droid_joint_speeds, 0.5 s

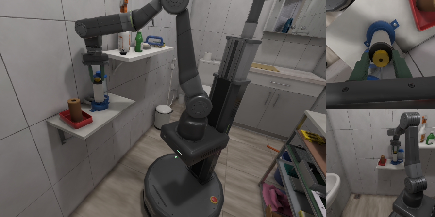R joints 36 30 75 0 76 52, 434 -347 163, 0 1 -100, 100 4 0, 39. Torso joints 305. Base. Camera 593 442 443, -52 -70 -49, -83 55 11

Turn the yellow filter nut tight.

[0.00, 0.00, 0.00, 0.00, -0.01, -2.10, 0.64, 0.000, 0.000, 0.000, 0.000]
